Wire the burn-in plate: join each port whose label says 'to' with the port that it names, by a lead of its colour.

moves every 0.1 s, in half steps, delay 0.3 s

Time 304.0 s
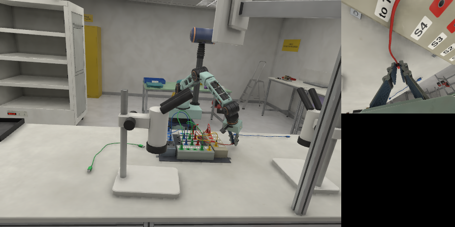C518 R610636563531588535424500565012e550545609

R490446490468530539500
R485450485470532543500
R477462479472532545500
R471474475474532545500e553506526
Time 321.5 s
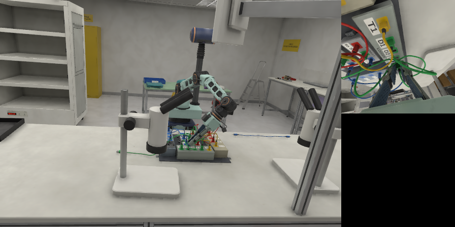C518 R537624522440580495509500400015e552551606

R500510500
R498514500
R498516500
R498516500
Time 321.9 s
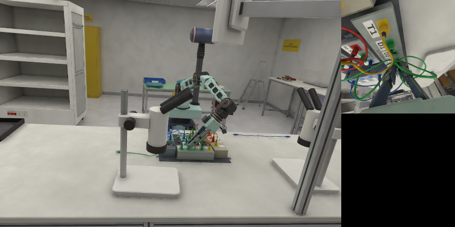C518 R538626522440580495509500400015e552552606

R498518500
R498522500
R498524500
R498528500
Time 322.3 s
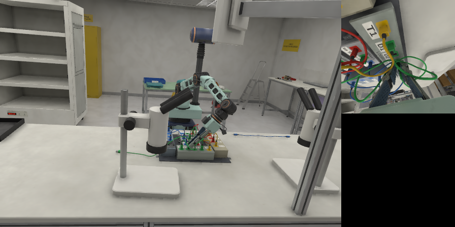C518 R538627522439579494509499400015e552553606

R498526500
R498528500
R498532498
R498538498
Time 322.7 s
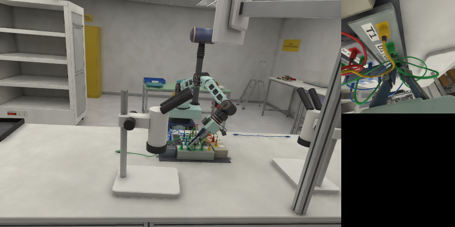C518 R538629522439579494508499400015e552553606

R498504496502500498500
hold
R498504498
hold
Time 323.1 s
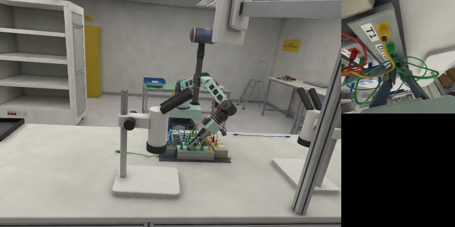C518 R538629522438579494508498400015e553554606

hold
hold
R500500500500500500500
hold
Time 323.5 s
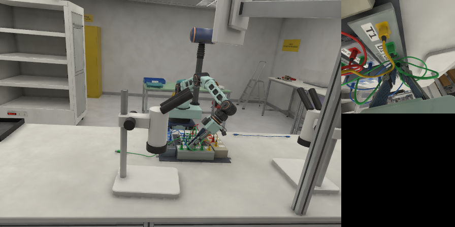C518 R538629522439579494508499400015e552553606

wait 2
R500500498500500500511
hold
R500502500
hold
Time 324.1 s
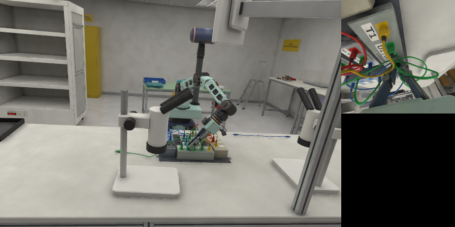C518 R538629522439579494508499400015e552553606

hold
hold
R514462501502498498500
R526422501
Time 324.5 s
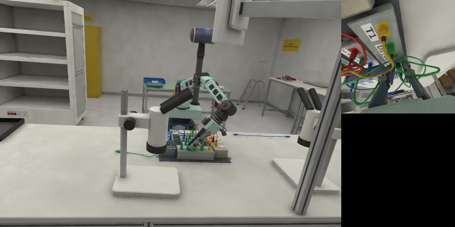C518 R538629522439579494508499400026e552553606

R526394501
R514388501498500500500
R504382500492494500500
R500382502484488497500
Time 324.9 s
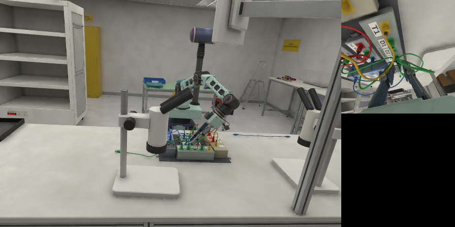C518 R541618522440580494509500400026e553551607

R496382502480494493500
R492388500478504489510
R484402495479518483500
R472416499479532475500
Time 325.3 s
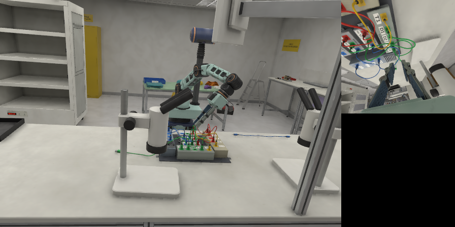C518 R542592523442580484514491401026e553539613

R452456500479544467500
R438490501480550463500
R432506501480552461500
R434508503480552461500
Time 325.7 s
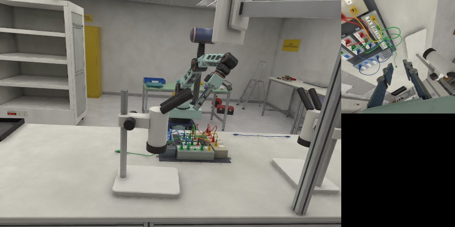C518 R538572523452585480494475403036e548531618

R434510501484558461500
R436512501492560464500
R436514501494560464500
R438516503491560468500
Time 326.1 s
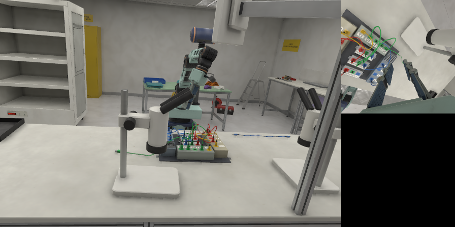C518 R523573523471594482450469419036e535527620

R438514505489560472500
R438518503491560476500
R440522501495558480500
R440526501499558482500
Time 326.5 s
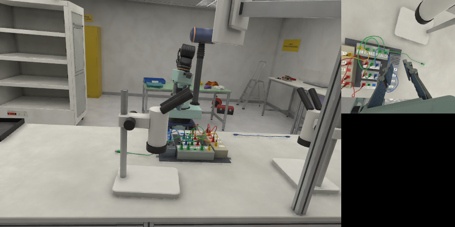C518 R510576524489598485413483453036e523529618

R444528504499556486500
R446528504498556492500
R448528504496556496500
R448532502492558502500
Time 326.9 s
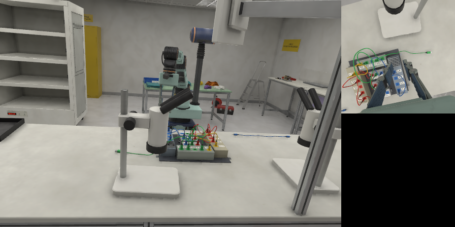C518 R497581524498599485400497495036e515530619

R450534504484558507500
R452534506480558511500
R454532506479556515500
R454534502481556517500
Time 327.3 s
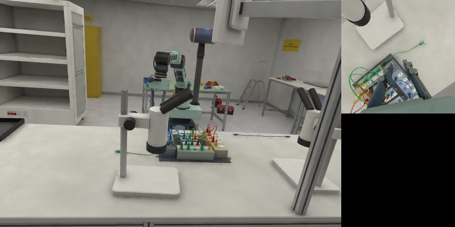C518 R486587525495598483406500533036e512529620

R458536502483556519500
R456538502485558521500
R458538500487558523500
R458540498489558526500e540544456
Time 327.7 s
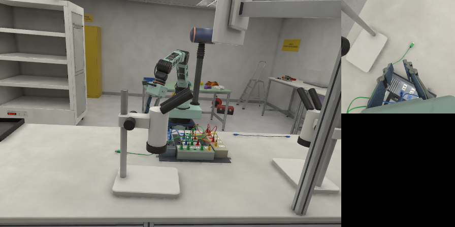C518 R475596526473593475432500573036e518522626

R456544498493556526500
R448550500495554526500
R442560500497548522500
R436566501497540518500
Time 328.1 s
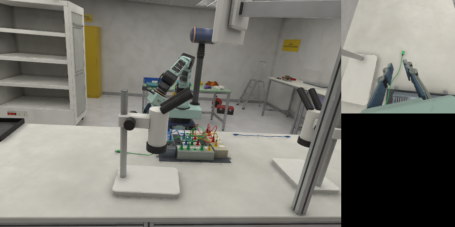C518 R467604526452586482464500593036e527527619

R440570501499524512500
R454564502500508506500
R474538503
hold
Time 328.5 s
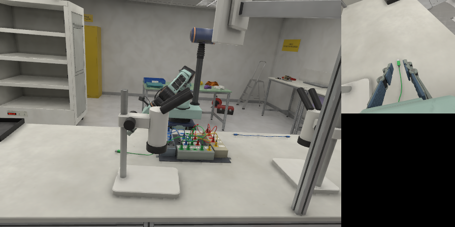C518 R452618526435576503504499600036e528547606

R500498500500500500500
hold
hold
R498514498
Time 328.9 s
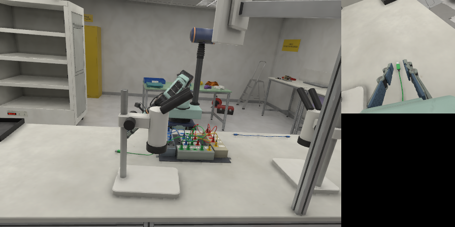C518 R447625526434575504505499600036e525554602

R498530496498502500500
R496546492498504502500
R494550492500506502500
R492552494500506500500
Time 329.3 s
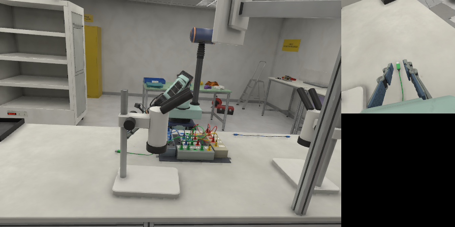C518 R447627526434575505506499600036e525555602

R488552493498506500500
R488544497
R488534499
R494520500
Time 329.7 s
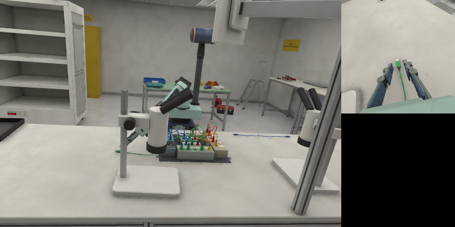C518 R445638524434575507510500599036e522564599

R498512500
hold
hold
R500500500500500500464
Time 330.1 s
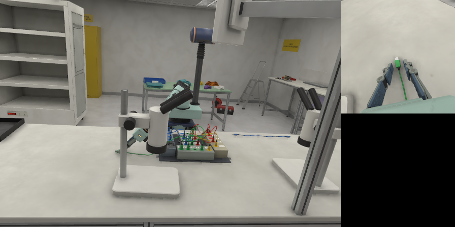C518 R443644524434574508512500599036e520571598

hold
hold
hold
hold
hold
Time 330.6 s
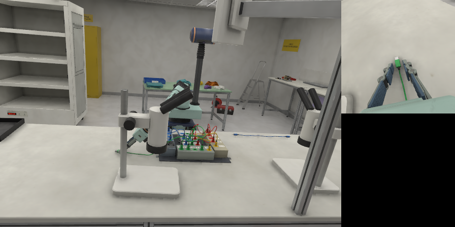C518 R443645524434574508512500599028e520571598

hold
hold
R500500500500500500510
R500500500500500500509
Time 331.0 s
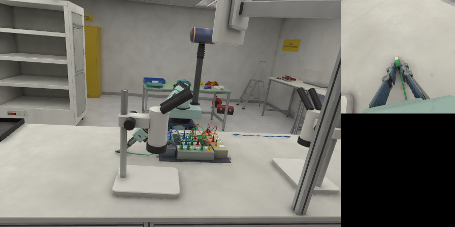C518 R443645524434574508512500599015e520571598

hold
hold
R498500500
R496504500
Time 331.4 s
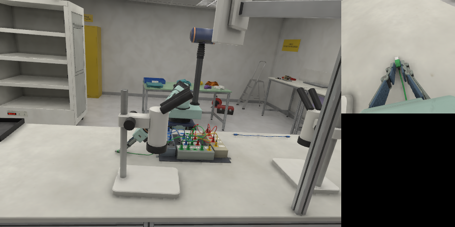C518 R443645524434574508512500599024e520571598

R494504502500500500476
hold
hold
R500502500
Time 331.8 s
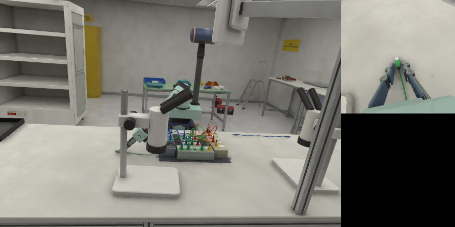C518 R443645524434574507511500599022e520571598

hold
hold
hold
hold
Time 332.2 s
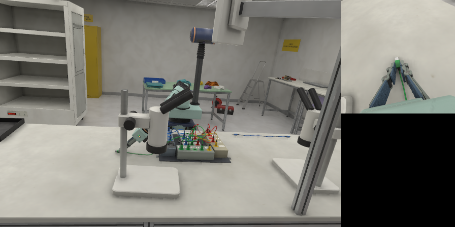C518 R442645524434574507511500599015e520571598

R516464511
R535426524500500496500
R554402536498498490500
R560408545499498484500
R564412547499498474500
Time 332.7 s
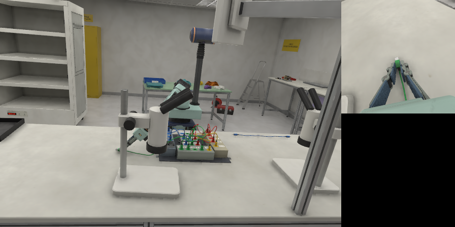C518 R445640526434574507511500599015e522568598

R562418545499498468500
R560418545500496462500
R560422545500496460500
R562422547500496458500
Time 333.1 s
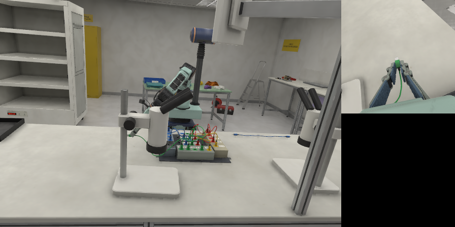C518 R458621535445584504508501600015e529542608

R562426547500496458500
R566430547500496456500
R570436549500496456500
R574444553500494458500
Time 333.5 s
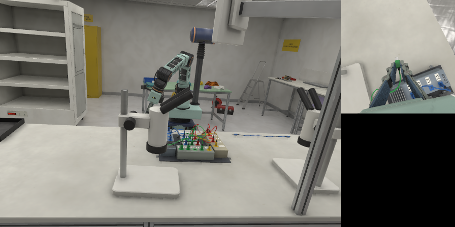C518 R472604545471596501504501600015e524524623

R578450555502494458500
R582460556502496456500
R584472558502496456500
R584484560502494458500
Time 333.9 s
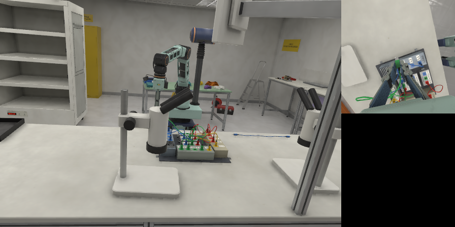C518 R485592555497600499501501600015e520514635

R584492560504494458500
R588504560504494458500
R586516560504494458500
R582534556504496458500
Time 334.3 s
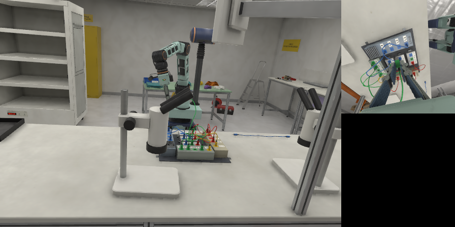C518 R506586569531595501496501600015e519508646

R572552551504496458500
R556578538504496464500
R541600530503498470500
R527612521501500478500
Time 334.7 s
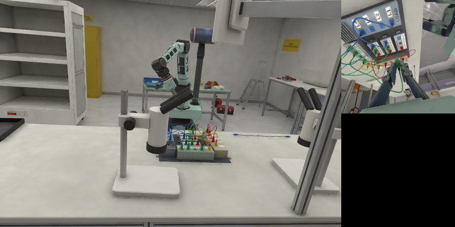C518 R524591582557582504493500600015e519505653

R519618517501500486500
R512608511
R504586504
R500548502
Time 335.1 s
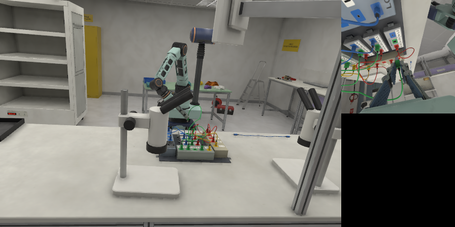C518 R533613588573568507491500600015e514510645

R498516500
hold
hold
hold
